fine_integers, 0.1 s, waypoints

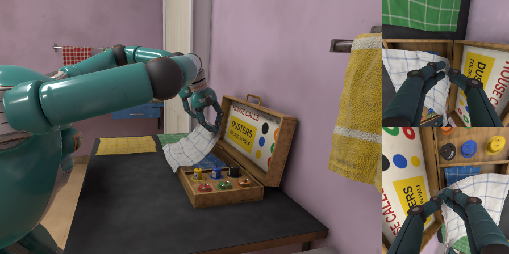R 624 31 176, 39 0 -92, -92 0 -39, 0, tips 0 -6 147, 12 4 147, -12 5 148. L 620 225 182, 38 0 -93, 93 -1 38, 0, tips 0 6 147, 12 -7 148, -12 -7 148. Base. Camera 312 -822 413, 25 94 -25, 97 -25 2
62391,3146,17589,-19983,20051,-4030,0,0,-613,14676,1151,392,14734,-1151,533,14800,61971,22536,18197,20234,19944,3986,0,0,644,14721,1151,-729,14770,-1151,-673,14825,0,0,0

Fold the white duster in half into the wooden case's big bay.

63800,3092,16293,-20162,20483,-3469,0,0,277,14232,1151,-244,14400,-1151,-306,14449,63382,22580,16901,20471,20171,3427,0,0,-391,14263,1152,-26,14449,-1151,164,14473,25,20,3
